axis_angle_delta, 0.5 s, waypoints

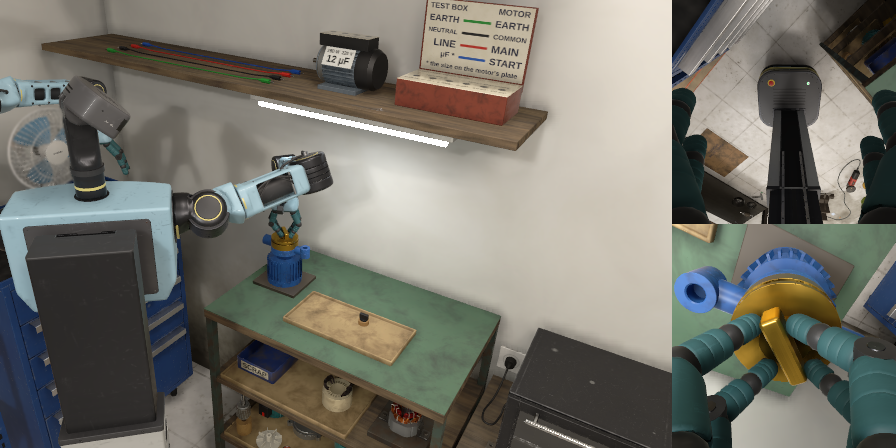R 448 -476 188, 0 -1 -100, 32 95 -1, 14, tips 19 -21 130, 19 9 129, -19 22 131, -19 -13 131. L 473 42 416, 0 0 -100, 0 -100 0, 112, tips 19 66 131, 19 -66 131, -19 -66 131, -19 66 131. Base. Camera -1115 -223 1038, 86 -23 -46, -24 -97 4

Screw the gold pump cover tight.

right position: 0.0 0.3 -0.1; rotation: 0.00 -0.01 -1.00 73.2; gripper: 0.0; thumb: 0.0 2.0 -0.8; index: 0.0 -2.5 -1.5; middle: 0.0 -3.0 -1.4; ring: 0.0 2.9 -1.7
left position: 0.0 0.0 0.0; rotation: 0.75 -0.66 -0.05 0.1
base: 0.0 0.0 0.0
